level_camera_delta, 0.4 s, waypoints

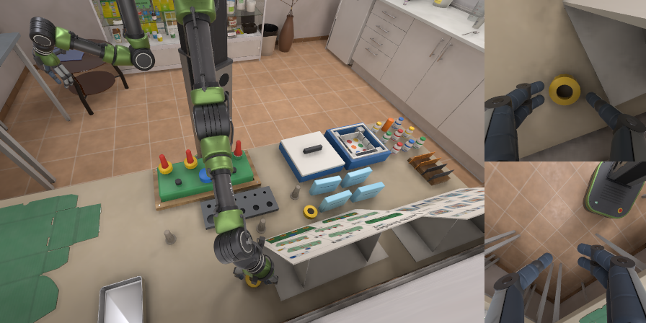R -788 601 922, 0 100 0, 93 0 -36, 37, tips 0 -28 146, 12 27 147, -12 26 147. L 68 777 165, 0 100 0, 96 0 -29, 63, tips 0 41 146, 12 -40 146, -12 -39 146. Base. Camera 814, 3 78 63, 100 -4 0

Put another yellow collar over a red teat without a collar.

R500500500500500500501t500499500i500500500m500500500 L500516500500500500501t500500500i500500500m500500500 B500500500
